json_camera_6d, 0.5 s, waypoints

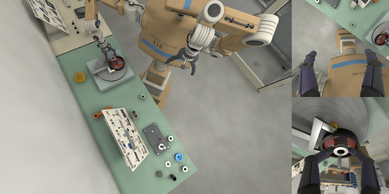R -280 -329 1143, 26 47 84, 49 -82 30, 33, tips 0 -24 145, 0 26 146. L 180 -154 710, -9 29 95, -91 -41 4, 126, tips 0 75 146, 0 -74 147. Base. Camera 1144, 10 -29 -95
{"right": {"position": [-0.280, -0.329, 1.143], "rotation": [-0.833, -0.333, 0.443, 0.488, -0.820, 0.301], "gripper": 0.033, "thumb": [0.000, -0.024, 0.145], "index": [0.000, 0.026, 0.146]}, "left": {"position": [0.180, -0.154, 0.710], "rotation": [-0.403, 0.862, -0.306, -0.910, -0.412, 0.037], "gripper": 0.126, "thumb": [0.000, 0.075, 0.146], "index": [0.000, -0.074, 0.147]}, "base": [0.000, 0.000, 0.000]}

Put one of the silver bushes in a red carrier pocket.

{"right": {"position": [-0.282, -0.328, 1.142], "rotation": [-0.832, -0.334, 0.442, 0.489, -0.819, 0.301], "gripper": 0.018, "thumb": [0.000, 0.004, 0.133], "index": [0.000, -0.015, 0.125]}, "left": {"position": [0.180, -0.154, 0.710], "rotation": [-0.403, 0.862, -0.307, -0.910, -0.412, 0.037], "gripper": 0.126, "thumb": [0.000, 0.075, 0.146], "index": [0.000, -0.074, 0.147]}, "base": [0.000, 0.000, 0.000]}
